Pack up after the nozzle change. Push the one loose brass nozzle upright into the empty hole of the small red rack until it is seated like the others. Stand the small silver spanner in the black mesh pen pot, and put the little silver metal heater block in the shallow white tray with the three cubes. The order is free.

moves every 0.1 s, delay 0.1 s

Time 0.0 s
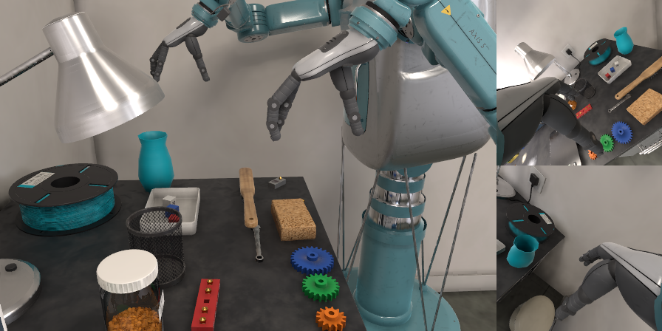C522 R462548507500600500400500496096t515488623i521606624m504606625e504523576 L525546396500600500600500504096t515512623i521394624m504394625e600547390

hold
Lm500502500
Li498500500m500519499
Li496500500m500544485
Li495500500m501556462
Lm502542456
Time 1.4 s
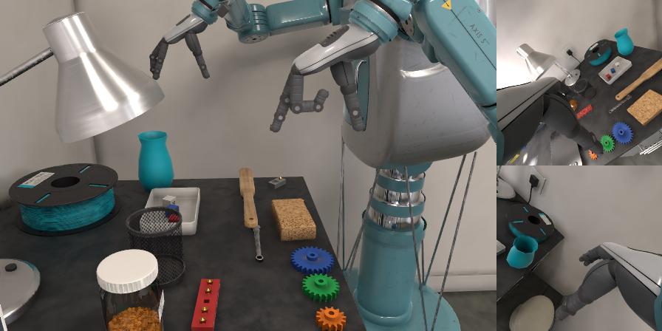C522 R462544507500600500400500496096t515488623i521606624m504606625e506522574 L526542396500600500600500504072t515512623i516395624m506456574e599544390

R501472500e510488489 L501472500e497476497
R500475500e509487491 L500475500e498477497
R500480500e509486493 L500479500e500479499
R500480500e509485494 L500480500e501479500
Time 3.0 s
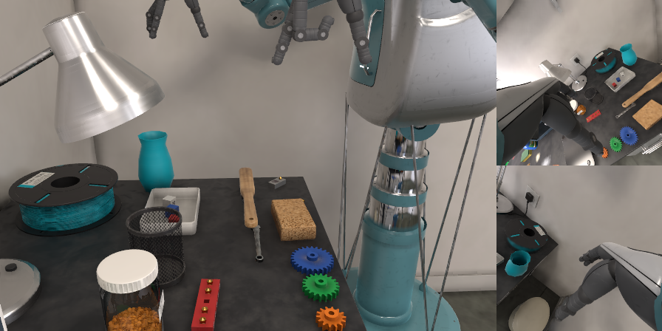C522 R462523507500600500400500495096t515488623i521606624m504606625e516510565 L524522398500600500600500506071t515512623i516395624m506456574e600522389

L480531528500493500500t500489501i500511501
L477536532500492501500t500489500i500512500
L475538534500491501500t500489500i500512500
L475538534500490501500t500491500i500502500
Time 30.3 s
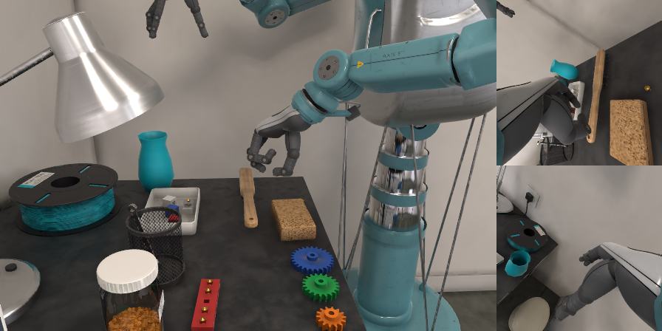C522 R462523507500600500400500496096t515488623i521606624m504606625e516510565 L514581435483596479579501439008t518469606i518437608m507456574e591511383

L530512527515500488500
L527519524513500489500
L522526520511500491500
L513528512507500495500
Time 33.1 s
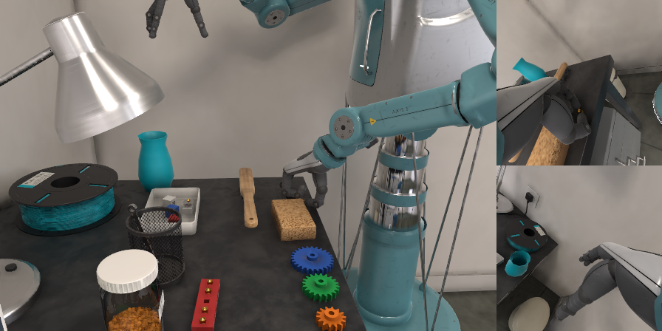C522 R462523507500600500400500496096t515488623i521606624m504606625e516510565 L529604449500600500579500439003t518466606i518440608m507456574e595523390

Li500505500
Lt500499500i500505500
Lt500502499i500501499
Lt500500499i500502498m500500498
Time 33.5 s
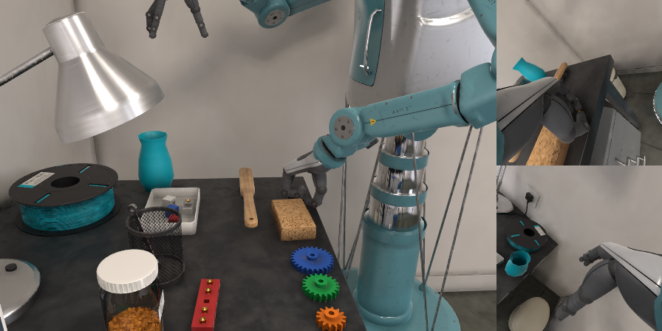C522 R462523507500600500400500496096t515488623i521606624m504606625e516510565 L529604449500600500579500439000t517465607i519445609m507456574e595523390

Lt501498498m500500497
Lt501496499i501503499m500500497
Lm500500497
Lt500497499m500500497
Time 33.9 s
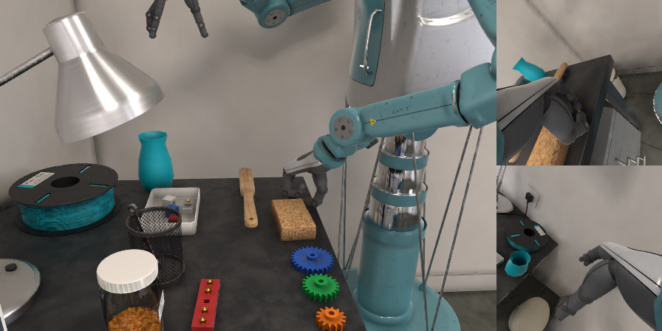C522 R462523507500600500400500496096t515488623i521606624m504606625e516510565 L529604449500600500579500439000t518464605i519445607m507456571e595523390

Li500503498m500500497
Lm500500497
L500495500m500500497
L500486500m500500497
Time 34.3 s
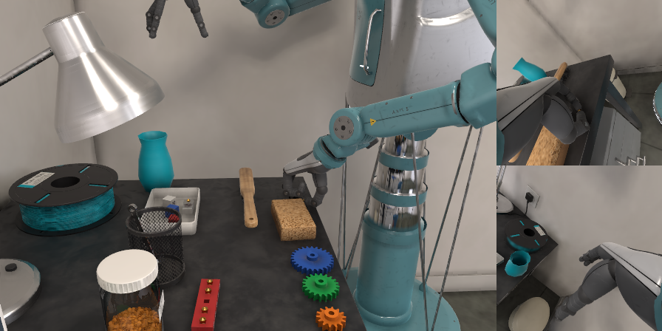C522 R462523507500600500400500496096t515488623i521606624m504606625e516510565 L529604449500600500579500439000t518464605i519445607m507456567e595523389

L500474496
L498463491500499500500
L495465479500497500500
L491478463500494500500
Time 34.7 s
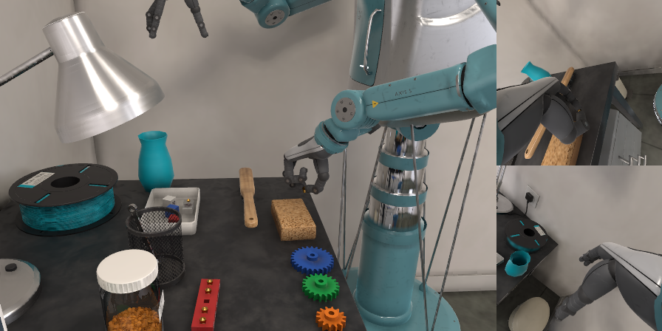C522 R462523507500600500400500496096t515488623i521606624m504606625e516510565 L529592446500600500580500440000t518464605i519445607m507456565e594511384

L489490452500493500500
L487497448500492500500
L486499447500492500500
L485500447500492500500
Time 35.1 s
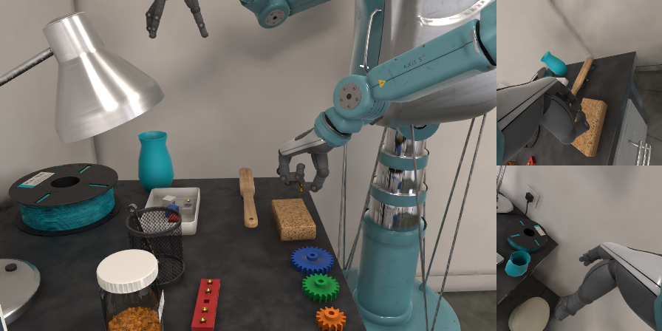C522 R462523507500600500400500496096t515488623i521606624m504606625e516510565 L524588426500600500586500449000t518464605i519445607m507456565e591496379

L482500448500492500500
L478500450500492500500
L475501452500492500500
L472501454500492500500
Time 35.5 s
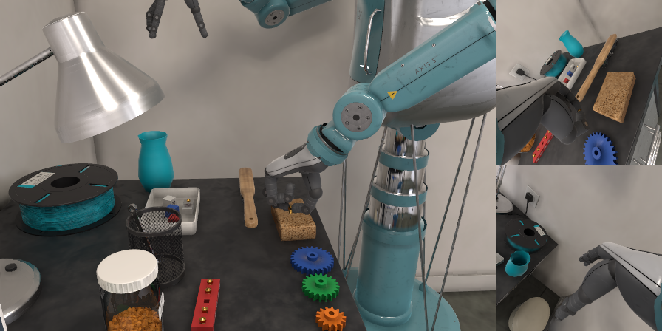C522 R462523507500600500400500496096t515488623i521606624m504606625e516510565 L516587405500600500591500459000t518464605i519445607m507456565e590495379

L469500455500493500500
L466500457499493500500
L464500459499492500500
L463500460499492500500
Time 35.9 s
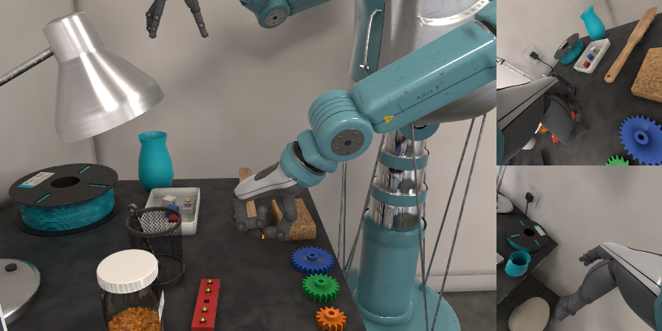C522 R462523507500600500400500496096t515488623i521606624m504606625e516510565 L502588386500600500595500469000t518464605i519445607m507456565e586508382

L464502462499492500500
L466506465499493500500
L475513474499495500500
L487519486499497500500
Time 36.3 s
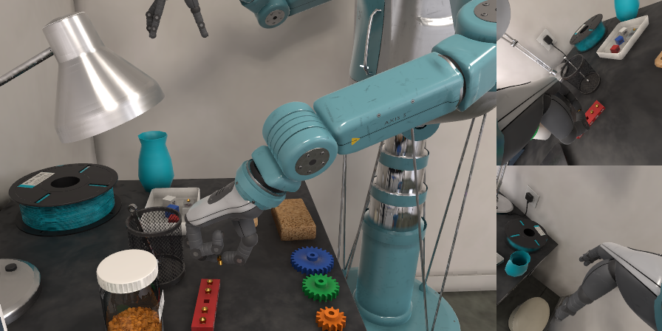C522 R462523507500600500400500496096t515488623i521606624m504606625e516510565 L488589371500600501598500479000t518464605i519445607m507456565e571519390

L496518495
L499510498
hold
hold
